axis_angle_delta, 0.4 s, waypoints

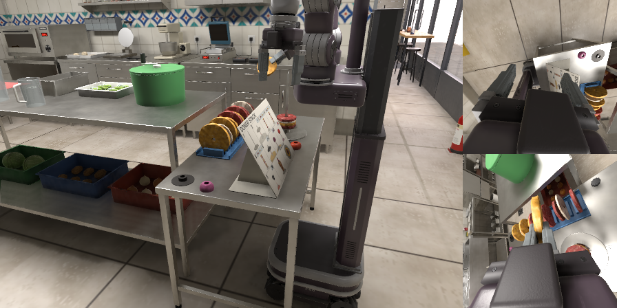R 344 -389 1087, 76 28 -59, -10 -84 -53, 15. L 125 477 1169, 2 10 -99, 93 -36 -1, 94. Base. Camera -49 1300 1328, 33 -85 -41, -94 -35 -3

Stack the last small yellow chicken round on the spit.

right position: -7.1 1.3 1.5; rotation: 0.94 -0.21 -0.28 30.2; gripper: 0.0
left position: 0.0 0.0 0.0
base: 0.0 0.0 0.0
